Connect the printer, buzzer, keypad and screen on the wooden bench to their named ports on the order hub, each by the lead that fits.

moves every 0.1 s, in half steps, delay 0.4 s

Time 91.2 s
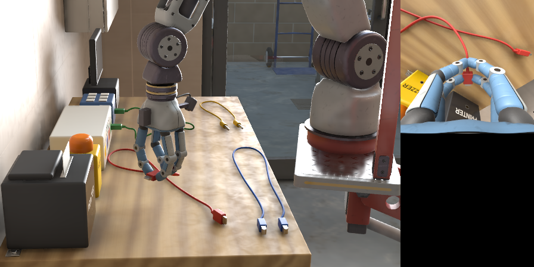C519 R481613532499600500572500430000t518497646i518506646m482516645r482486645e532473553

R486502597502530502500
R486504597502530502500
R484502597500530500500
R484502595500530500500
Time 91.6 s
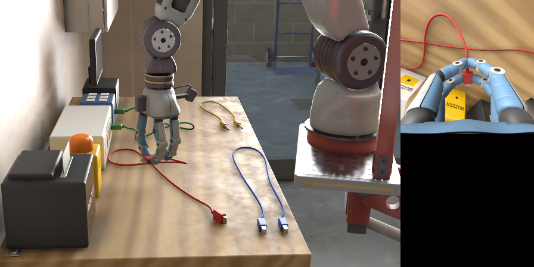C519 R479613553498600500555501416000t518497646i518506646m482516645r482486645e531471564

R482504597502530502500
R480504597502528502500
R476506598502526502500
R472510596502524500500
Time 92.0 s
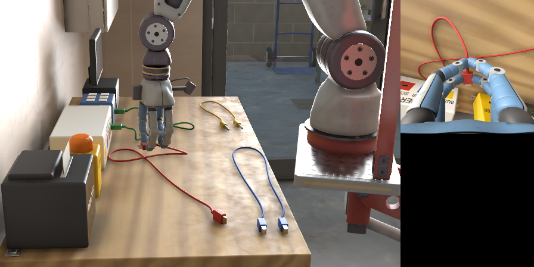C519 R475613574498600500535501406000t518497646i518506646m482516645r482486645e529471574

R462516583502520500500
R456520566502514502500
R457522540502508502500
R464522519
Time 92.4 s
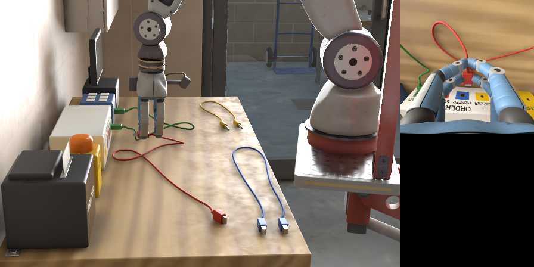C519 R471615595497600501515502401000t518497646i518506646m482516645r482486645e527473584

R478514505500500500500
R492504501
hold
hold
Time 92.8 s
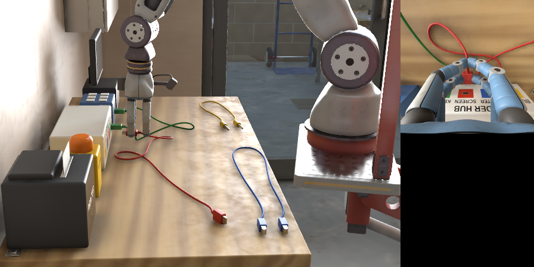C519 R462619607497600502506503400000t518497646i518506646m482516645r482486645e520479592

R492500501
R484498502
R480498502
R480498502
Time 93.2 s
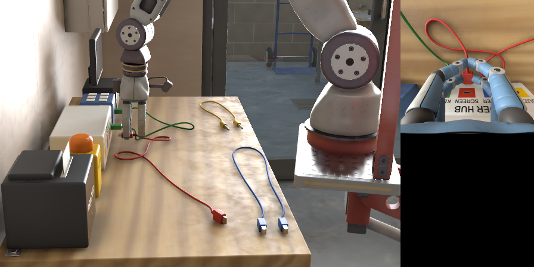C519 R460620607497600502506502400000t518497646i518506646m482516645r482486645e517481593

R484500500
R488500500
R490500499
R490500499
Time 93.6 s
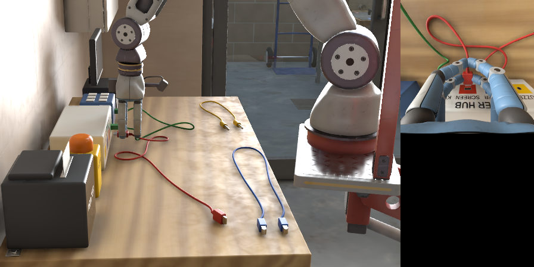C519 R458620608497600502506502400000t518497646i518506646m482516645r482486645e516482593

R490500499
R488498500
R484498498
R480498499
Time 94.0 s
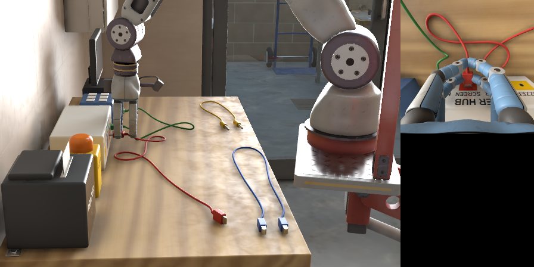C519 R455620608498600502506502400000t518497646i518506646m482516645r482486645e515483593

R482498498
hold
hold
R482498500
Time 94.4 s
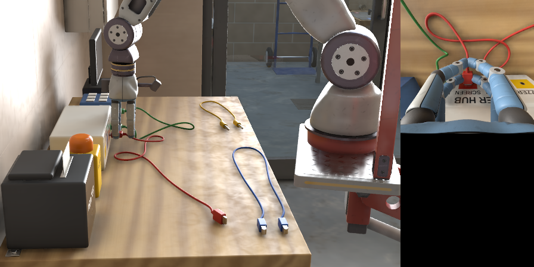C519 R454620608498600502506502400000t518497646i518506646m482516645r482486645e514484593

R478498499
R480500499
R480498499
R478498499
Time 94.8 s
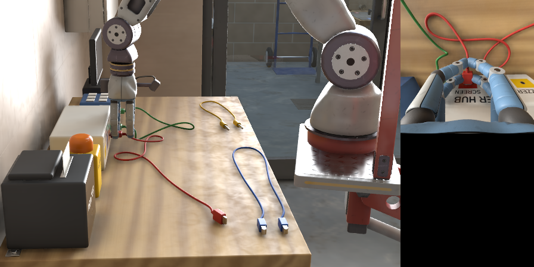C519 R453620608499600502506502400000t518497646i518506646m482516645r482486645e513484593

hold
R480498499
hold
R482498498
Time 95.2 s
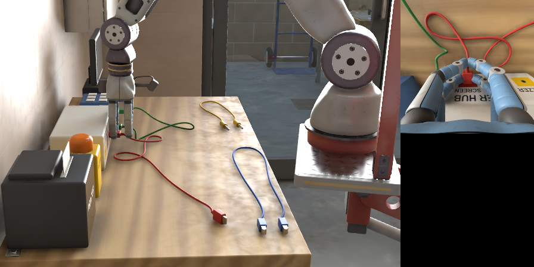C519 R452620608499600502506502400000t518497646i518506646m482516645r482486645e513485593

R488498500
R496500500
R500500500
R502500500
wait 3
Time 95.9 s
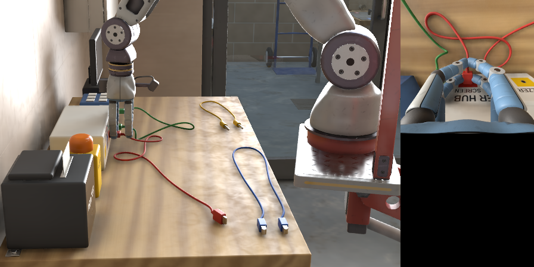C519 R452620608498600502506502400000t518497646i518506646m482516645r482486645e513484593

R498500498t501535473i500452457m500454466r500546465
Rt501524482i500464472m500463477r500536477
Rt500500496i500492493m500487495r500513495
Rt500481500i500515500m500506501r500493501
Rt500481501i500519501m500509501r500490501
Rm500509501r500490501
Rm500506501
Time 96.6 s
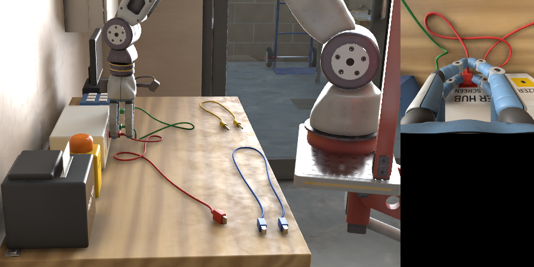C519 R453620608498600502506502400000t518497646i518506646m482516645r482486645e513484593

Rm500501500r500498500
Rr500501500
Rm500499500
hold
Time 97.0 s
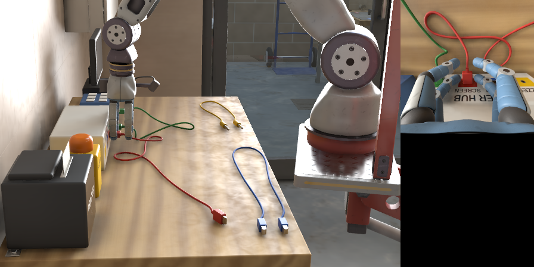C519 R452620608497600502506502400023t518480646i518518646m482521646r482479646e513484593

hold
R506472501
R516446502
R551438502500498500500
R582454498500494498500
R589470471500482498500
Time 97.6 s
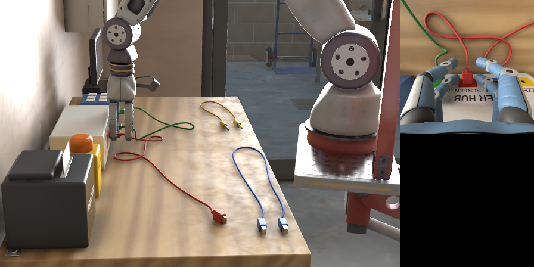C519 R452620608497600502506502400032t518476646i518524646m482524647r482476646e513484593

R575488440500468496500
R552498419501458496500
R533502409501456496500
R521504407500454496500
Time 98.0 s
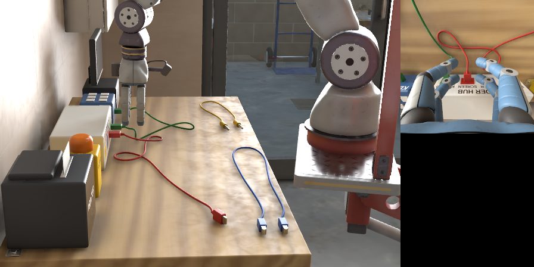C519 R463609608497600502508502400032t518476646i518524646m482524647r482476646e525475591

R515504407500452496500
R509504408501450496500
R505504409501448496500
R505504411501448496500
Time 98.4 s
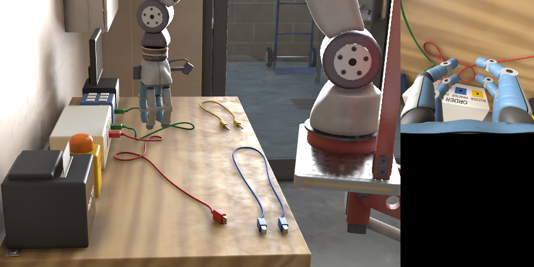C519 R475608592499600503535503406032t518476646i518524646m482524647r482476646e533470583

R507502412501448496500
R511502414502448498500
R515504413502448498500
R519502413502450498500
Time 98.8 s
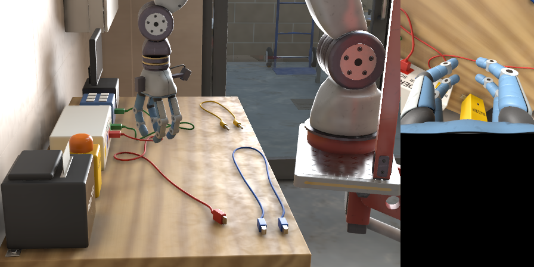C519 R477608572501600504567502426032t518476646i518524646m482524647r482476646e533469574

R524502414502450498500
R532502415504448498500
R538504417504448498500
R549502421502450500500
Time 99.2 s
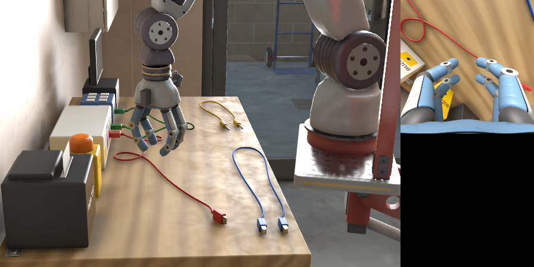C519 R479609553501600506590502457032t518476646i518524646m482524647r482476646e533470564

R559504426502452500500
R570504433502454500500
R577506438502456500500
R576512444502460500500
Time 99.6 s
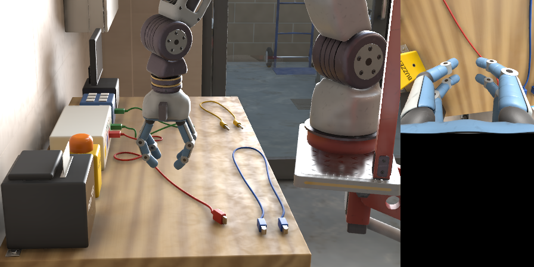C519 R485609535500600510600501494032t518476646i518524646m482524647r482476646e536471554

R566522451502468500500
R541534471500480500500
R517538488500488498500
R504528498
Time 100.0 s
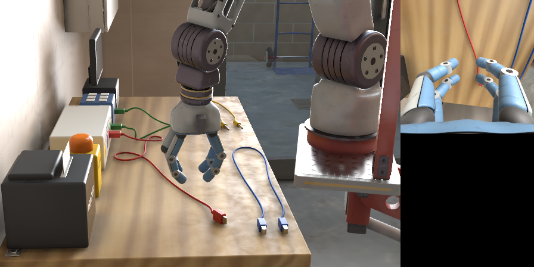C519 R500610520496599511596501528032t518476646i518524646m482524647r482476646e544469546

hold
hold
hold
hold
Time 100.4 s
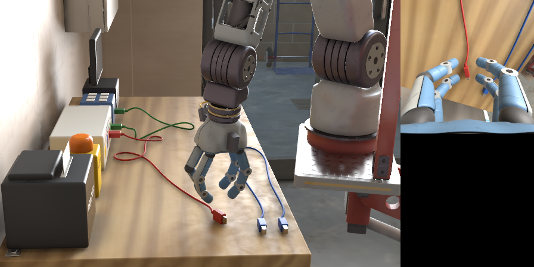C519 R509617513494599511589500545032t518476646i518524646m482524647r482476646e545471539

hold
R498500502
hold
R498500500
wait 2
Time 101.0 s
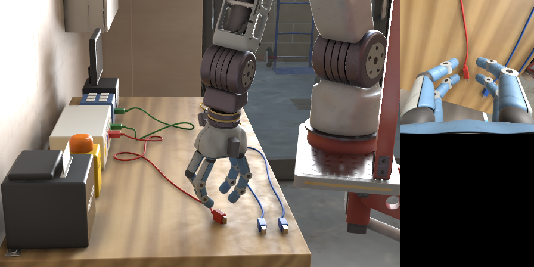C519 R509618513495599511589500545032t518476646i518524646m482524647r482476646e544472538

R492502497510500483500t500501500i500499500m500498500r500501500
R485506492518500464500t500504500i500496500m500495500r500505500
R482510488522502453500t500504500
R484508488522500453500t500504500i500496500m500495500r500505500
R484510488523500455500t500501500i500499500m500498500r500501500
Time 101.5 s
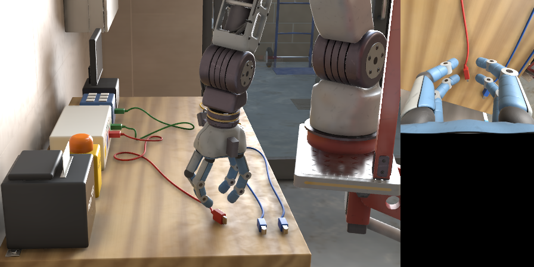C519 R509618513495599511589500545032t518476646i518524646m482524647r482476646e544472538

R485510492521500459500t500510497i500485495m500485495r500514495
R491516495513500474500t500501500i500499500m500499500r500501500
R498522498t500503499i500496499m500495499r500504499
R500522500t500496501i500505502m500506502r500495502
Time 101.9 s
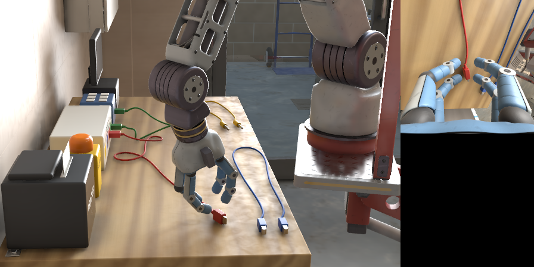C519 R506619512528592527583463542023t518481646i518520646m482519647r482481646e532482531

R500520500t500498501
R502512502502500498500
R504510503503500496500i500501501m500501501r500498501
R506508503
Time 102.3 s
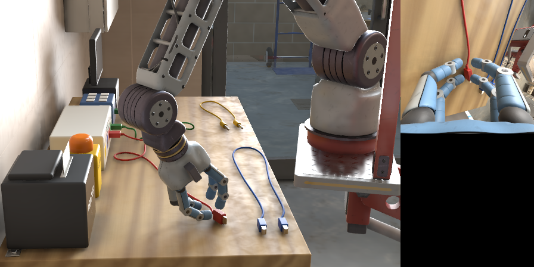C519 R505623511542584534576447538014t518485645i518515645m482513645r482486645e522493526

R509504505m500496500
R513504506m500495500
R513504506499500504500
R515504506497500510500m500494499
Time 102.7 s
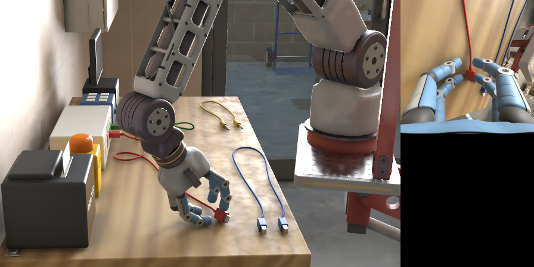C519 R505625511544583535574445537019t518483646i518518646m482521647r482483646e520495524

R515504506494500515500m500494499r500498501
R515504506489500522500m500494499
R513504508486500530500t500501500i500498500m500496499r500498501
R515504508484500536500t500503499i500495498m500493497r500503499
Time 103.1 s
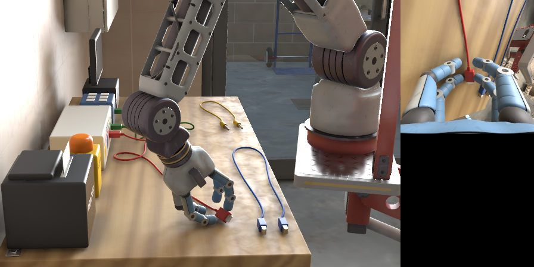C519 R508625512543584535575446538019t518483646i518518647m482521648r482484646e521494525

R515508508481502539500t500509497i500486495m500484494r500512496
R513512510473502544500t500515494i500479490m500475489r500521491
R511514509469502544500t500514494i500480491m500473488r500523490
R509510505477500529500t500493503i500511505m500498500r500497503
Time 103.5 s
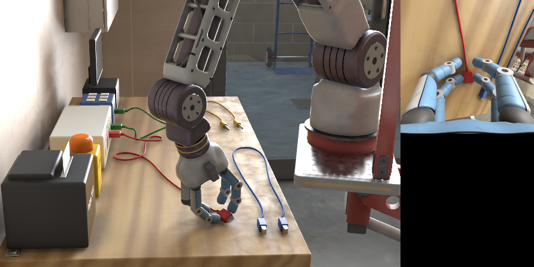C519 R510625513527592527583463542018t518483646i518517647m482519647r482484646e528487528

Ri500512505m500498500r500497503
Rm500498501r500497502
Rt500497501m500498501r500498502
hold
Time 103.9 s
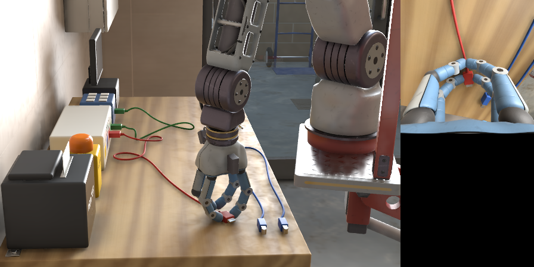C519 R512627514499600509590497544000t518492643i518504642m482517646r482486645e538477534

R500508500
R500506500t500501500i500499500m500501501
Rt500505501i500496501r500499501
Rt500505500i500496500
Rt500505500i500495500r500499500
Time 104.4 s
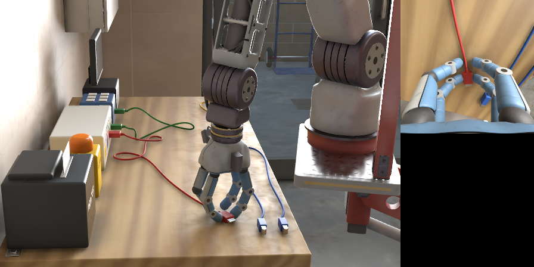C519 R512627514497600506589500545015t518485646i518515646m482517646r482484646e539476535

Rt500506500i500495500
Rt500505500i500495500
Rt500505500i500495500r500499501
Rt500506500i500495500
Rt500507500i500494500m500501501
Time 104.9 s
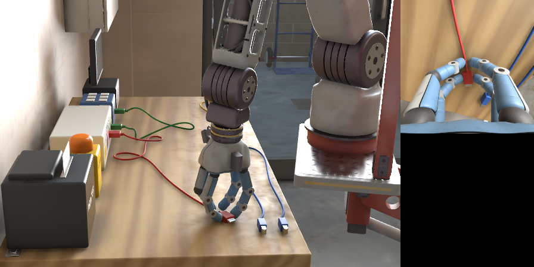C519 R512627514497600506589500545005t518490647i518511647m482518646r482484646e539476535

Rt500506499i500493500
R500504500t500508496i500491496m500494499r500506499
R502494500t500523487i500470482m500473488r500527488
R502480502t500535475i500455463m500456472r500543472
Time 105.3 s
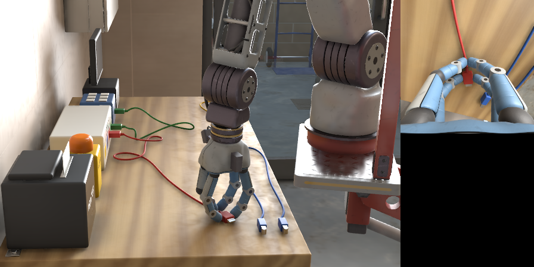C519 R512627514497600506589500545000t518494648i518507648m482518646r482484646e539476535

R500464500t500540468i500450452m500450462r500549462
R500458500r500548462
R500472500t500538470m500451463
hold
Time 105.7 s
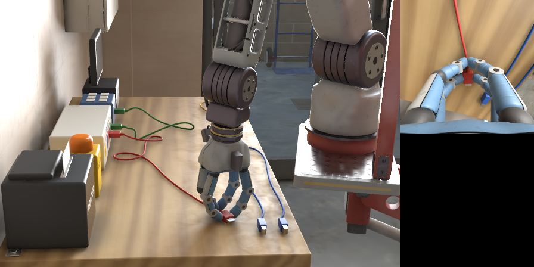C519 R512626514497600507589500545000t518496648i518506648m482517646r482485646e540476535

hold
Rt500535472i500452456m500454466r500546466
R500496502t500530478i500458466m500460475r500540474
R494482519500504500500t500524484i500466475m500467482r500532482
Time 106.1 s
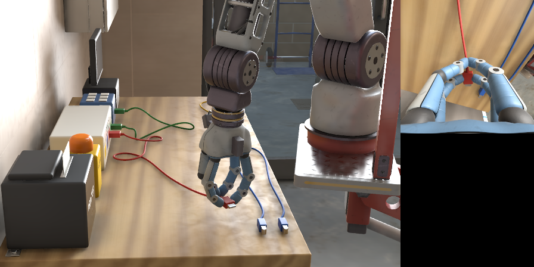C519 R512619514497600507590500545000t518497647i518506648m482516646r482486646e544472540

R487466538500508500500t500517489i500474484m500475489r500524489
R471458562500514500500t500510493i500484491m500485494r500515494
R457458578500518500500t500503498i500494497m500495499r500505499
R442468588500522500500t500502498i500496498m500495499r500505499
R434482587500524500500t500502498
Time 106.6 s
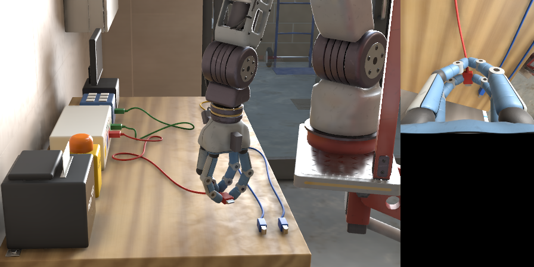C519 R511616517497600507590500543000t518497647i518506647m482516646r482486646e545470542

R430492585500526500500i500496498
R432496583500528500500m500494498r500506498
R434500583502528500500i500496498
R438502586502528500500
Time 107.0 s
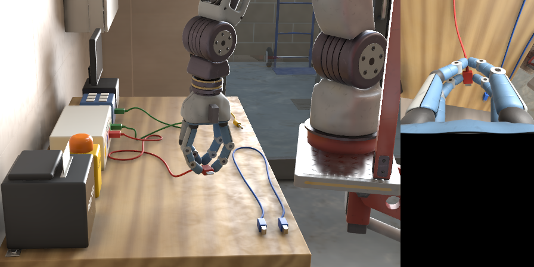C519 R503609531498600507595500532000t518495646i518507647m482517647r482484647e547466554

R445502592500530502500
R453500595500532502500
R464500599500532502500t500503498
R474500602500532500500
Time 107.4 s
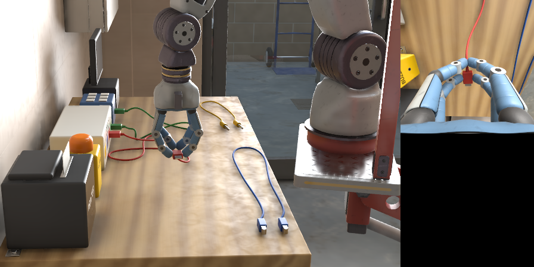C519 R487608552500600506600499510000t518494646i518507647m482517647r482484647e540467563

R487502602502534500500
R495502603502534500500i500497498
R505500604500532502500
R511500603500534502500t500503499
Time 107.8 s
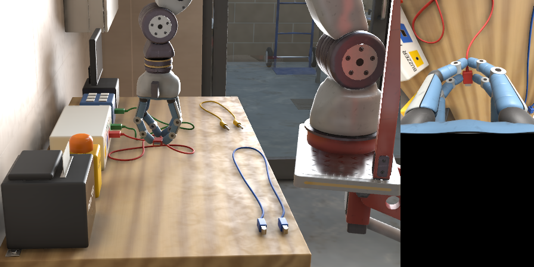C519 R478608573501600505599500486000t518494646i518507647m482517647r482484647e534469572

R513500603500534500500
R511502603500534500500
R511502601502534500500
R509500602502534500500
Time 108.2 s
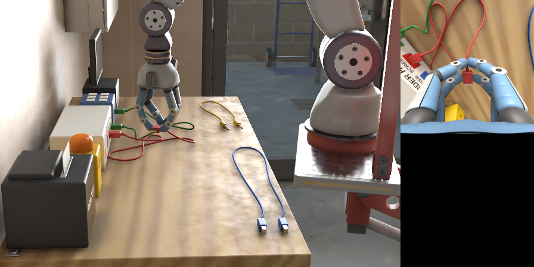C519 R478608595502600505592500462000t518494645i518507646m482517647r482484647e533470583

R507500602500534500500
R505500604500534500500
R503502602500532500500
R499502603502532500500
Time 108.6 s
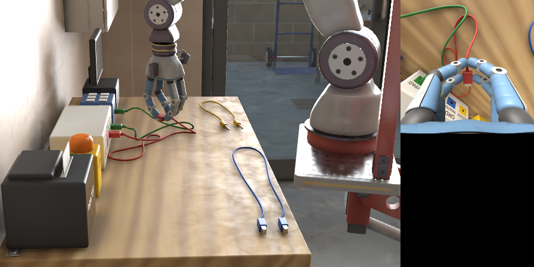C519 R480609617503600504580500440000t518495646i518507646m482517647r482484647e533471594

R495500601502532500500
R493500602500532502500
R489502602500532502500
R485502603502530500500t500502499
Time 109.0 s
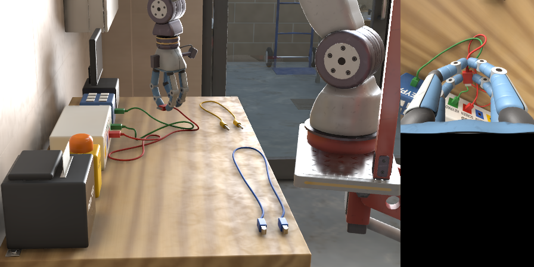C519 R481609639504600502562499422000t518495646i518507646m482517647r482484647e533474605

R481502603502528500500
R477500604500528502500
R470504602500528502500
R464506599500526500500i500497499
